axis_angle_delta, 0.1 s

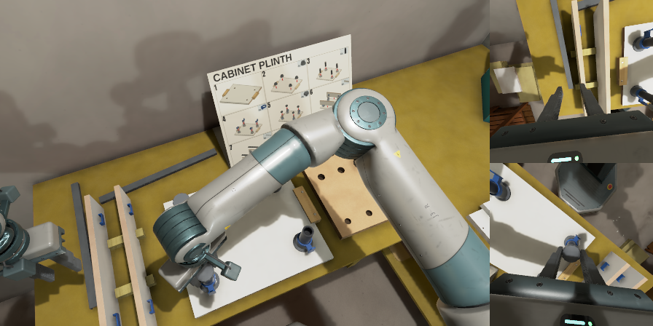R 427 149 121, 0 0 -100, -48 88 0, 44. L 532 423 168, 0 0 -100, 0 -100 0, 44. Base. Camera 245 114 817, 50 -19 -84, -37 -93 -1

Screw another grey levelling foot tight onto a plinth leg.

right position: 0.0 0.0 0.0; rotation: 0.00 0.00 -1.00 37.0; gripper: 4.1
base: 0.0 0.0 0.0
